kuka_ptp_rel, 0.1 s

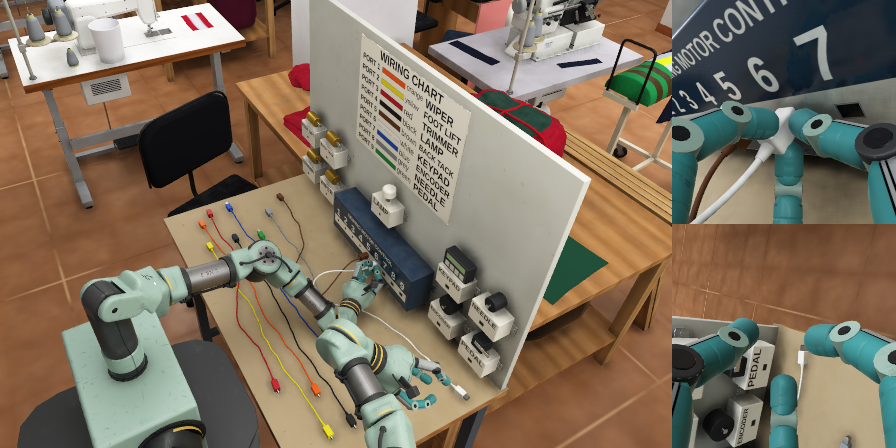R joints 120 42 -104 128 105 -124 -28, 536 -257 284, 70 -37 -62, -55 28 -79, 33, tips 0 -26 152, 20 11 146, -20 12 146. L joints 79 12 -124 69 44 -116 -106, 726 234 70, 81 59 1, 59 -81 -4, 10, tips 0 12 147, 13 -5 142, -13 -4 142. Torso joints 298. Base. Camera 35 -682 1287, 39 63 -68, 86 -51 2

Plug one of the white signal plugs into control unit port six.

R: GRIP(32.6)
L: GRIP(27.9)
L: SET_thumb({thumb_x 0.0, thumb_y 1.2, thumb_z -0.5})
